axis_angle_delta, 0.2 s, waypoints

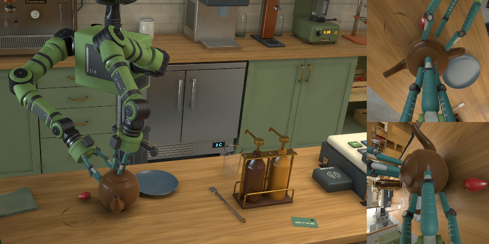R 464 248 90, 15 86 -49, 81 -39 -44, 60. L 475 319 147, 4 -25 -97, -75 -64 14, 22. Camera 1703 1117 999, -82 -39 -42, -45 89 7

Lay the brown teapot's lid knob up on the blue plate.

right position: 0.1 0.1 -0.4; rotation: -0.99 -0.13 -0.06 0.7; gripper: 6.0
left position: 0.0 0.1 1.1; rotation: 0.92 -0.38 0.04 0.4; gripper: 0.0
